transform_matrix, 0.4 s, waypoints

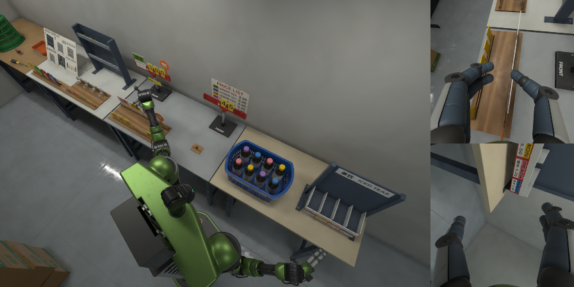R 465 -536 109, 90 -20 -39, 43 30 85, 126, tips 0 -75 146, 12 74 147, -12 74 147. L 244 909 225, -38 56 -74, 89 43 -13, 29, tips 0 23 145, 12 -22 146, -12 -22 146. Base. Camera 4 -285 1442, 32 41 -86, 78 -62 -1
right matrix: 0.054 0.434 0.899 0.465 0.935 0.295 -0.198 -0.536 -0.352 0.851 -0.390 0.109; gripper: 0.126; thumb: 0.000 -0.075 0.146; index: 0.012 0.074 0.147; middle: -0.012 0.074 0.147
left matrix: -0.242 0.893 -0.378 0.244 0.710 0.429 0.559 0.909 0.662 -0.133 -0.738 0.225; gripper: 0.029; thumb: 0.000 0.023 0.145; index: 0.012 -0.022 0.146; middle: -0.012 -0.022 0.146
base: 0.000 0.000 0.000

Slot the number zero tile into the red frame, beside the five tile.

right matrix: 0.054 0.435 0.899 0.465 0.935 0.294 -0.198 -0.536 -0.350 0.851 -0.390 0.109
left matrix: -0.247 0.907 -0.340 0.129 0.707 0.408 0.577 1.015 0.663 -0.098 -0.742 0.162; index: 0.012 -0.023 0.146
